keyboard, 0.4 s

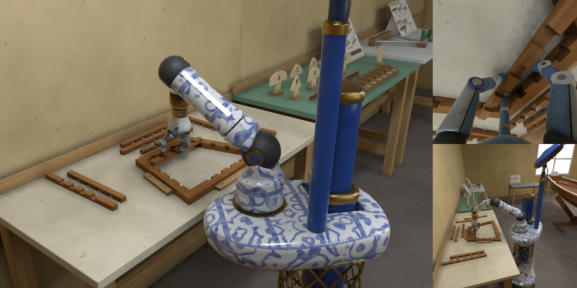R -151 752 1584, -5 100 5, -79 -7 61, 60, tips 0 -6 146, 47 28 147, -47 26 147. Base. Camera 791, 0 42 91, 100 1 0

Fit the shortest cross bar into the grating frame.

> a2 f4 k2 l3 x14
